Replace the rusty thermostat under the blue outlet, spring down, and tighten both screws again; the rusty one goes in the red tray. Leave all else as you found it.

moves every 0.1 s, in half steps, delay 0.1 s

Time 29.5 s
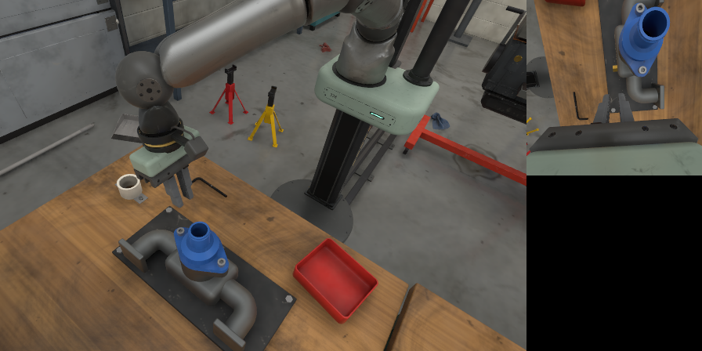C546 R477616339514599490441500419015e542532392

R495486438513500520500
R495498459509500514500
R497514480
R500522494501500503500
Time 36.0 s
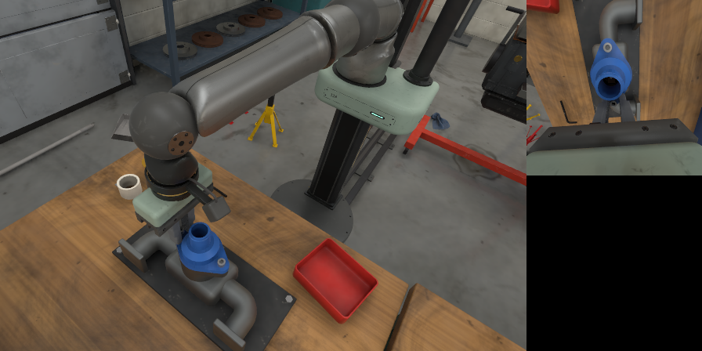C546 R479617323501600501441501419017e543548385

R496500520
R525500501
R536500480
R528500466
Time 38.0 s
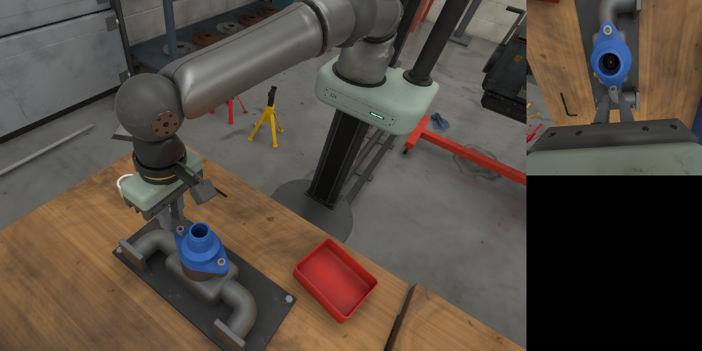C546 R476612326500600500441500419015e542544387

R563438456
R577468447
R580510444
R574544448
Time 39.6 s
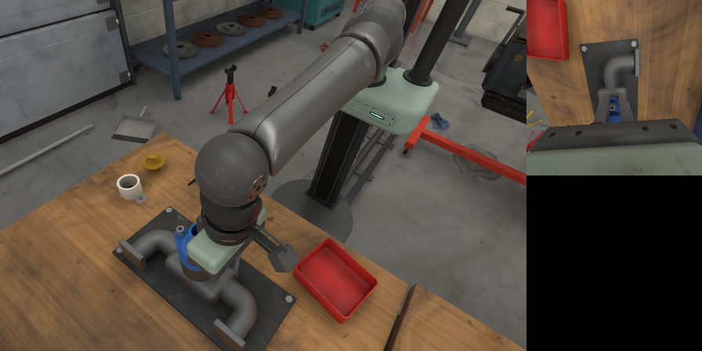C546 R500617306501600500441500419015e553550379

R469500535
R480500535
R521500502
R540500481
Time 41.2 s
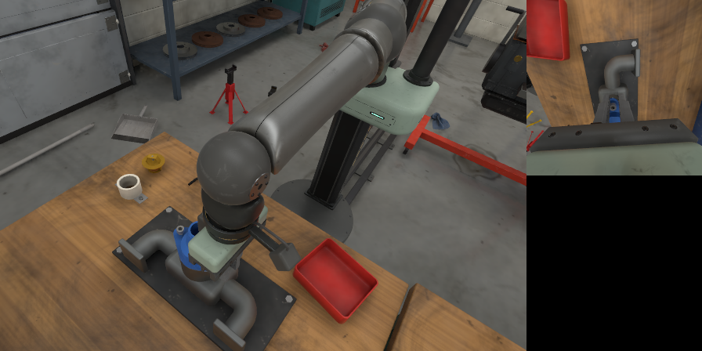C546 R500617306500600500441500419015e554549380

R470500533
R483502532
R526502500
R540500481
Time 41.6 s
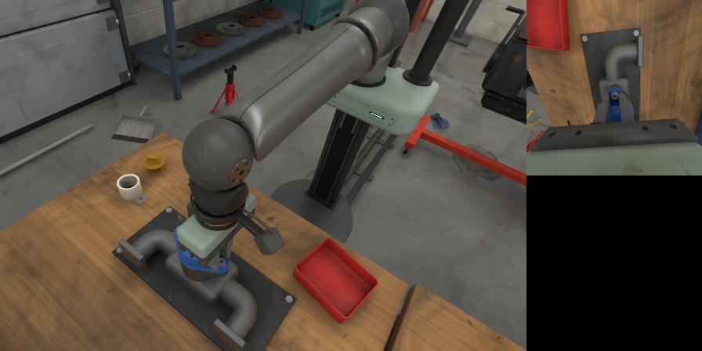C546 R497617311500600499441499419017e554545380

R527500476
R504500480
R474502500
R463502522
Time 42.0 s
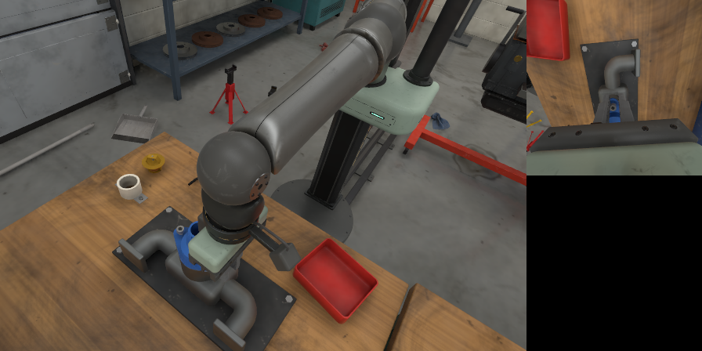C546 R500617307500600500441500419015e554549380

R470502533
R484502530e527468498
R526500500
R540500481
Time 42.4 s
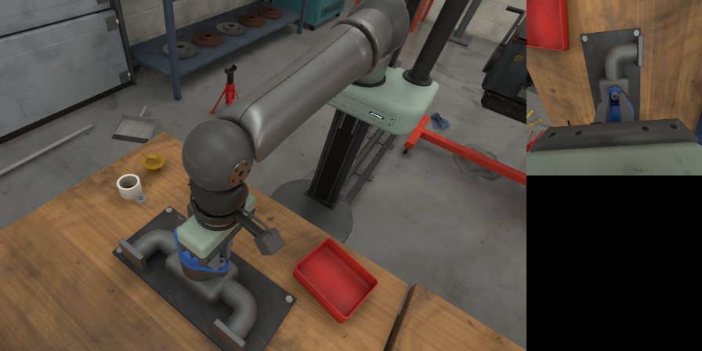C546 R497617311500600499441499419017e554545380

R527500476
R504500480
R474500500
R463502522
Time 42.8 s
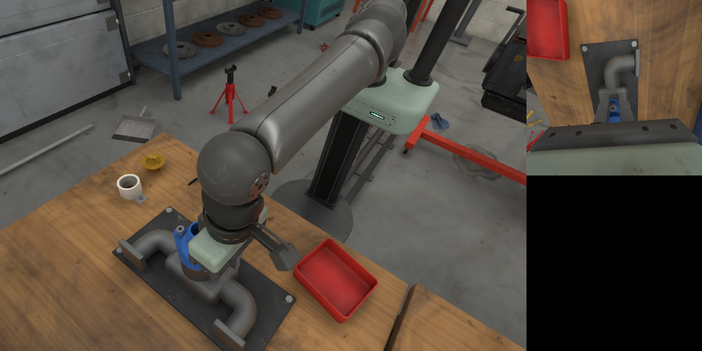C546 R500617307500600500441500419015e554549379

R470502533
R484502530
R526500500
R540498481
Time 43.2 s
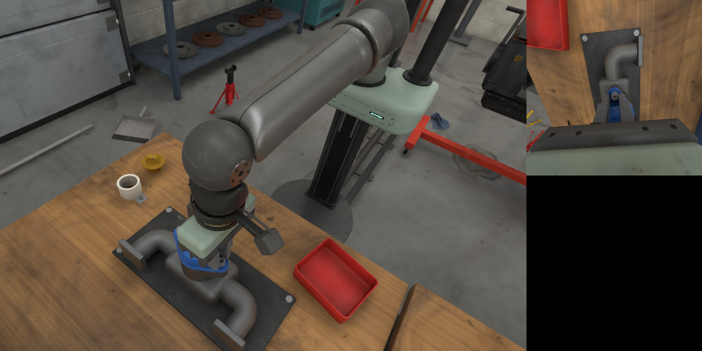C546 R497617311500600499441499419016e554545380

R526500478
R504502480
R475500499
R463502522
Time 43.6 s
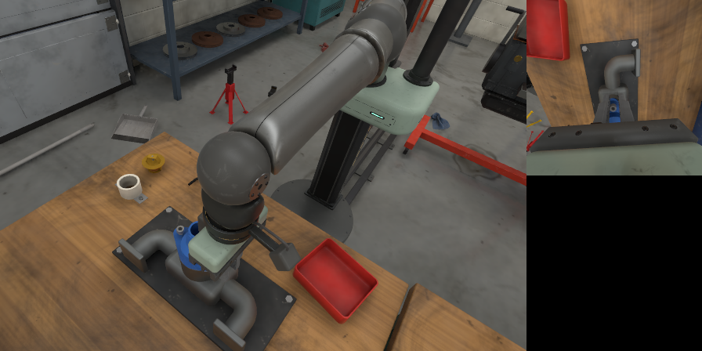C546 R500617307500600500441500419015e554549379

R470500533
R483500532
R526500500
R540500481
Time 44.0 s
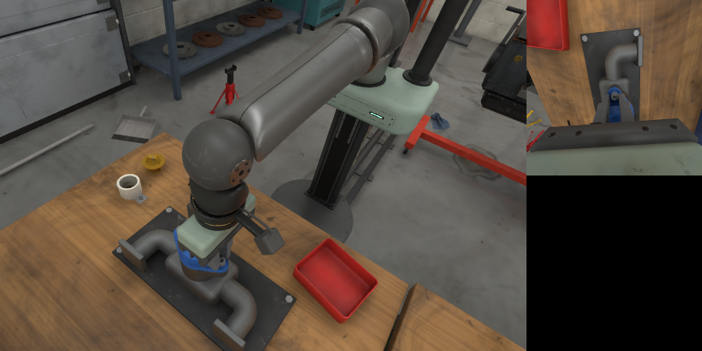C546 R497617311500600499441499419017e554545380

R527500476
R504502480
R477502499
R463502522
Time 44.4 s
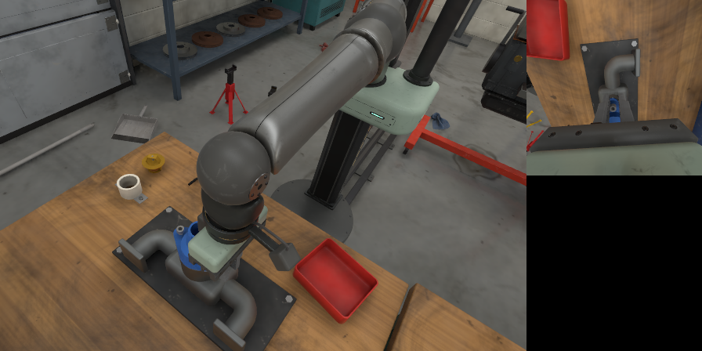C546 R500617307500600500441500419015e554549380

R470500533
R485500528
R526500500
R540500481
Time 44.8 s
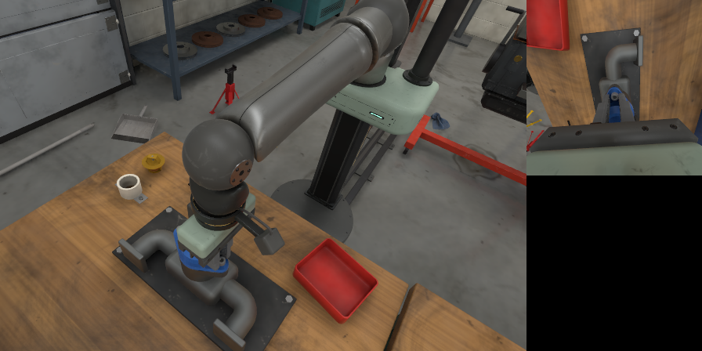C546 R497617311500600499441499419017e554545381

R527500476
R504502480
R474502500
R463500522
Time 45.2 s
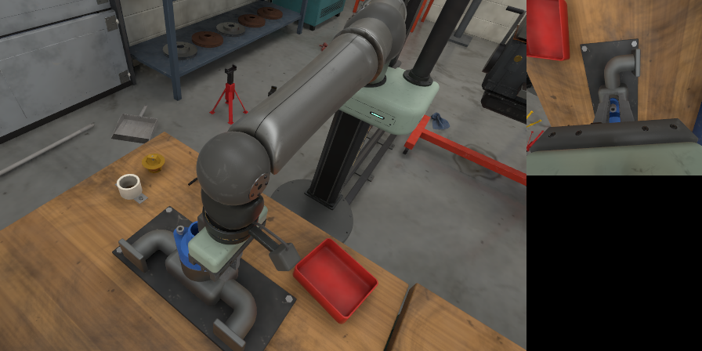C546 R500617307500600500441500419015e554549380

R470500533e510478502
R484500530
R527500498
R540500481
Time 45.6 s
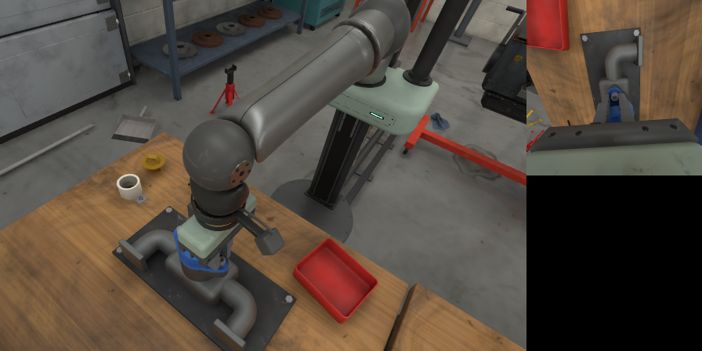C546 R497617311500600499441499419016e555546380

R531500482
R513502488
R498500493
R497500497
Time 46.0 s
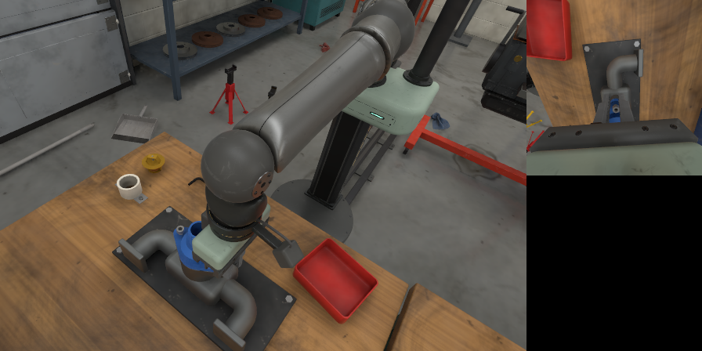C546 R501617308500600500441500419015e556547379

hold
hold
R500484500
R502464501498502499500
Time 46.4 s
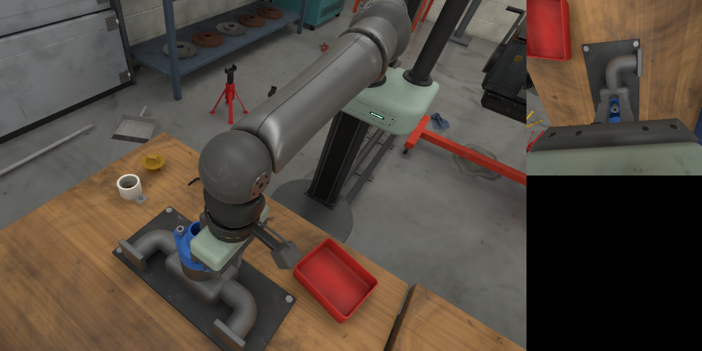C546 R501617307500600500441500419015e556548379

R499450504494512493500
R496442509489524485539
R485438526479542477500
R478436541468556472500
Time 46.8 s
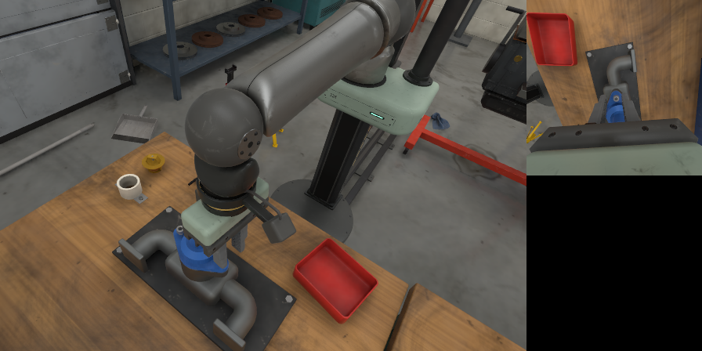C546 R501605309507599493431500428042e555541381

R469448550458564470500
R463466554455568473500e511394560
R459486550456564480500
R460504542461554489500
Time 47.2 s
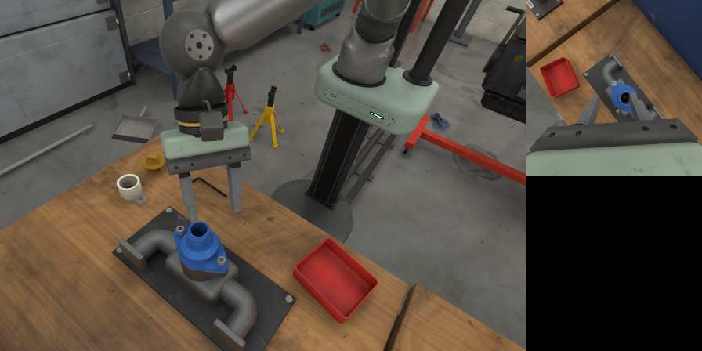C546 R494595320514588455405500470054e556517393

R470518522472538493500
R484522502484524498500
R494516493494512500500
hold
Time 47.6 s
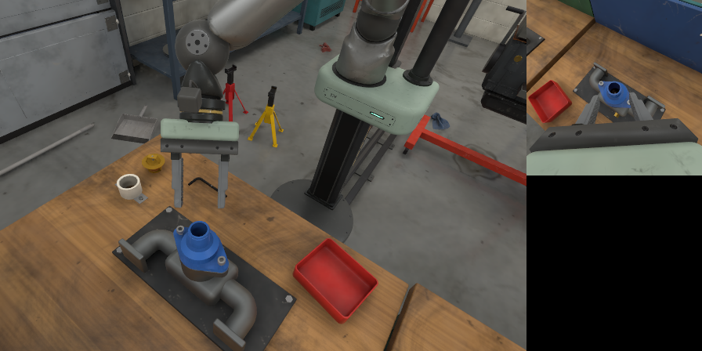C546 R488599323503578437400500495054e555509400

hold
hold
R502514490
R502528479
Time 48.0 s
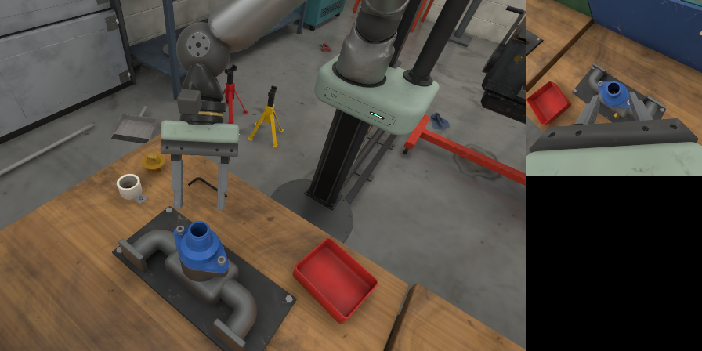C546 R488599323503578437400500496054e555509400

R502536473
R502536473497500501500
R503530475
R501524481500500500500
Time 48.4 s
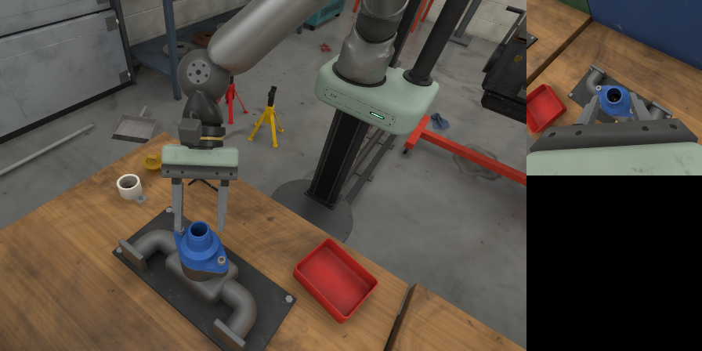C546 R489607317503577437400500496054e553514396

R500514489
hold
hold
R502498501500500500460
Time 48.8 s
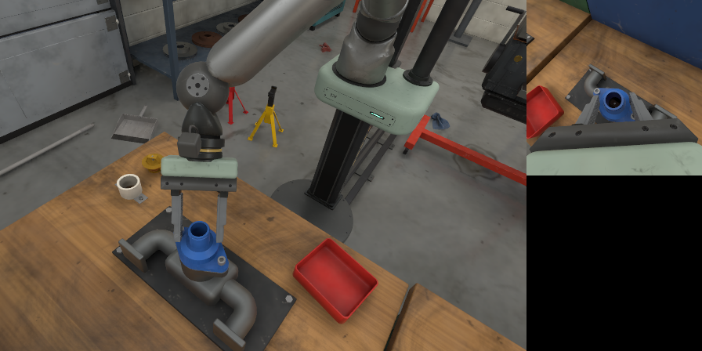C546 R489609315503578437400500496054e552517394

R500500500500500500460
R500500500500500500461
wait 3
R500494500
R500486500
